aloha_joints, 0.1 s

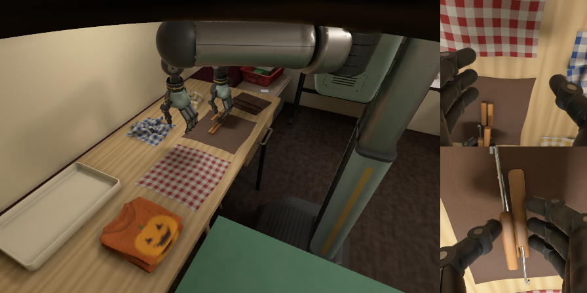R joints 87 14 -107 91 -72 -4 -8, 498 -40 846, 0 -1 -100, -100 9 -1, 24, tips 0 -21 144, 23 20 147, 0 21 146, -23 22 146. L joints 95 36 -106 94 -76 2 -33, 555 206 915, 1 0 -100, 100 -1 1, 74, tips 0 47 145, 23 -45 147, 0 -45 147, -23 -45 147. Torso joints 764. Base. Camera 92 842 1446, 32 -70 -64, -91 -42 1
[1.653, 0.624, -1.858, 1.634, -1.322, 0.039, -0.576, 0.59, 0.000, 0.047, 0.145, 0.023, -0.045, 0.147, 0.000, -0.045, 0.147, -0.023, -0.045, 0.147, 1.510, 0.248, -1.874, 1.595, -1.263, -0.077, -0.136, 0.19, 0.000, -0.021, 0.144, 0.023, 0.020, 0.147, 0.000, 0.021, 0.146, -0.023, 0.022, 0.146, 0.764, 0.000, 0.000, 0.000]

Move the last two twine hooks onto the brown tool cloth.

[1.653, 0.625, -1.858, 1.634, -1.322, 0.039, -0.577, 0.60, 0.000, 0.047, 0.145, 0.023, -0.045, 0.147, 0.000, -0.045, 0.147, -0.023, -0.045, 0.147, 1.505, 0.185, -1.868, 1.542, -1.270, -0.066, -0.140, 0.07, 0.000, -0.012, 0.141, 0.023, 0.014, 0.145, 0.000, 0.015, 0.144, -0.023, 0.016, 0.145, 0.764, 0.000, 0.000, 0.000]
